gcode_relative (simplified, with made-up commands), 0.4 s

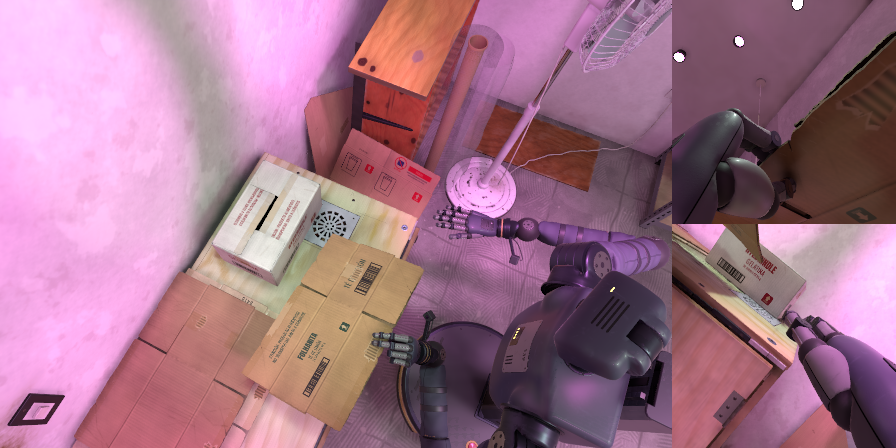R 336 -332 794, 57 16 -81, 78 22 59, 29, tips 55 104 74, 27 143 97, 4 153 102, -18 145 98, -40 123 85. L 420 118 1004, 92 34 21, 25 -6 -97, 0, tips 12 -43 123, 24 -54 125, 5 -60 126, -10 -43 56, -22 -42 51. Base. Camera 438 310 2161, 17 -34 -93, -89 -45 0

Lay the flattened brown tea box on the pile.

T1 G91 G1 X0.0 Y0.0 Z0.0 A0.0 B0.0 C0.0 S29.1
T2 G91 G1 X-1.7 Y92.1 Z19.6 A-0.3 B0.3 C0.7 S0.0
